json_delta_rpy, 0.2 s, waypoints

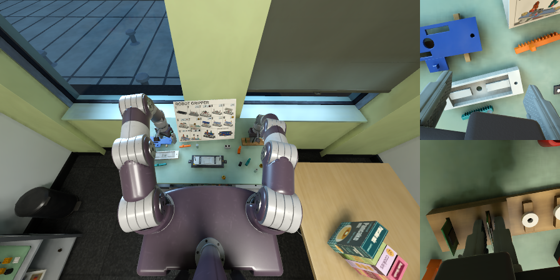R 566 -314 33, 0 0 -100, 3 -100 0, 13. L 516 280 123, 0 0 -100, -39 -92 0, 94. Base. Head 0 58. Camera 14 0 911, 53 0 -85, 0 -100 0

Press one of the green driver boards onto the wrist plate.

{"right": {"position": {"x": 0.1, "y": 0.0, "z": -0.1}, "grip": 0.00}, "left": {"position": {"x": 0.2, "y": 0.0, "z": -0.2}}, "base": {"forward": 0.1, "left": -0.1, "turn_left": 0.0}}
